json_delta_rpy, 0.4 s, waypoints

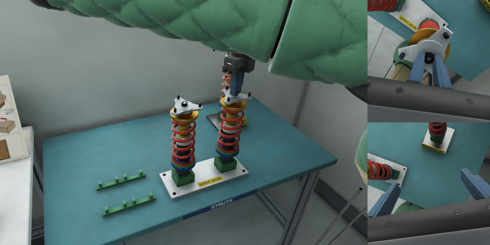R 634 -66 383, 39 31 -87, 62 -79 0, 110. L 559 192 347, 0 0 -100, 48 -88 0, 16. Camera -136 605 744, 79 -27 -55, -31 -95 2

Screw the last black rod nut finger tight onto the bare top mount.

{"right": {"position": {"x": 0.2, "y": -0.3, "z": 0.5}, "rotation": {"roll": 0.0, "pitch": -0.1, "yaw": -0.1}}, "left": {"position": {"x": 0.0, "y": 0.1, "z": 0.8}, "rotation": {"roll": -0.2, "pitch": 0.5, "yaw": -49.4}, "grip": 0.00}}
